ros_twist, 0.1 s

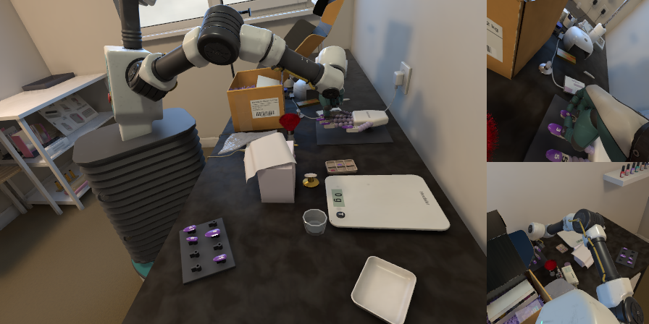R 573 -436 794, -2 -6 -100, 68 73 -6, 1, tips 16 36 104, 19 58 109, 7 44 67, -10 41 60, -22 40 54. Base. Camera -5 -1057 1195, 31 78 -55, 87 -46 -16

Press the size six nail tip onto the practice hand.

twist: {linear: {x: 0.010, y: -0.004, z: 0.013}, angular: {x: 0.00, y: 0.00, z: 0.00}}
gripper: {position: 0.000}
thumb: {thumb_x: 0.000, thumb_y: 0.000, thumb_z: 0.000}
index: {index_x: 0.000, index_y: 0.000, index_z: 0.000}
middle: {middle_x: 0.000, middle_y: 0.000, middle_z: 0.000}
ring: {ring_x: 0.000, ring_y: 0.000, ring_z: 0.000}
little: {little_x: 0.000, little_y: 0.000, little_z: 0.000}
cmd_vel: {linear: {x: 0.000, y: 0.000}, angular: {z: 0.00}}
